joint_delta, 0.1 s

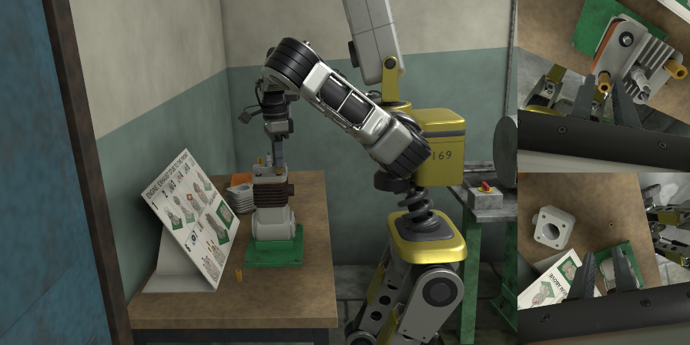R joints 116 69 -82 118 -65 113 -26, 329 -292 312, 0 0 -100, -99 17 0, 22. L joints 133 12 -109 106 130 -74 95, 331 -7 266, 0 0 -100, 25 -97 0, 23. Torso joints 429. Base. Camera 234 1195 616, 12 -95 -30, -99 -10 -8

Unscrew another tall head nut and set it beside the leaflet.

R499500499500499499500500 L446513554499451457250500 B500500500
